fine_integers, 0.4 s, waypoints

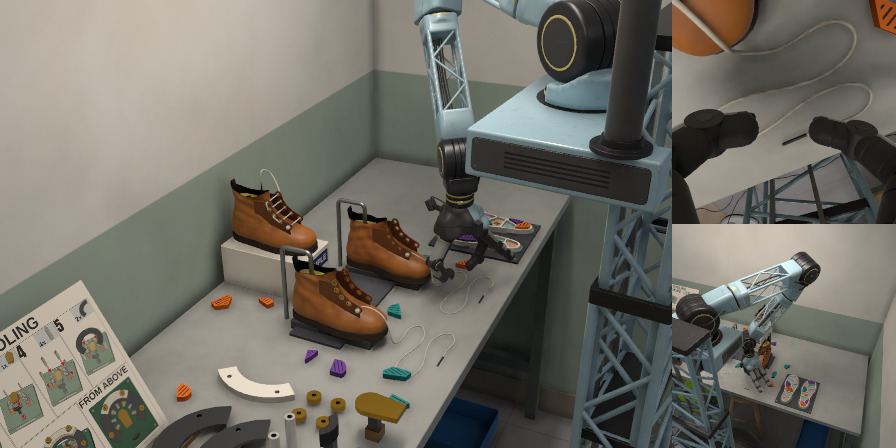R 308 -64 53, -2 -6 -100, -39 -92 6, 37, tips 0 -31 158, 30 124 157, 0 29 160, -30 122 160. Camera -323 1329 945, 51 -74 -45, -83 -55 -3
30789,-6436,5262,30234,-6106,-67,3715,0,-3131,15773,3034,12438,15699,0,2914,16033,-3035,12187,15957

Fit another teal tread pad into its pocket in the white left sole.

37285,6516,3117,27992,-13290,-242,3711,0,-3111,15775,3034,12447,15689,0,2922,16023,-3034,12445,15710
